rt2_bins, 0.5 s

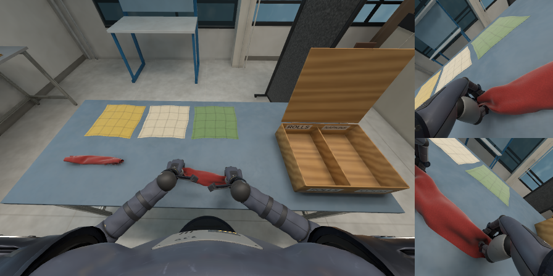R 362 -103 14, 0 0 -100, 100 -1 0, 2, tips 16 43 121, 21 59 124, 4 60 124, -12 58 121, -28 60 109. L 404 136 13, 4 0 -100, -100 1 -4, 1, tips 16 -43 121, 21 -60 124, 4 -59 124, -13 -59 122, -28 -60 110. Base. Head 0 54. Camera 123 0 716, 58 0 -81, 0 -100 0

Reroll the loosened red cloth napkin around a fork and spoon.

0 130 128 138 128 129 128 254 128 129 128 128 127 128 129 127 128 128 127 128 128 127 128 130 128 138 128 129 128 255 128 125 127 128 130 128 128 130 128 128 130 128 128 130 128 128 128 128 128 128
